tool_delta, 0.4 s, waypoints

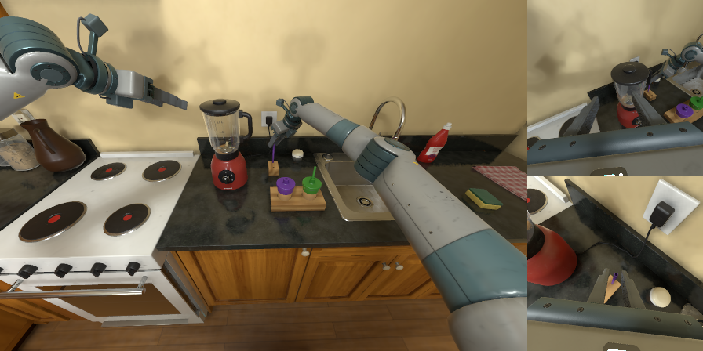R 49 411 775, -35 82 45, 79 0 61, 28. L -273 152 536, 27 50 82, 95 0 -31, 76. Base. Head 0 38. Camera 562, 0 62 79, 100 0 0

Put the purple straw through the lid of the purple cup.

R501500502500500500500 L500500500 B500500500
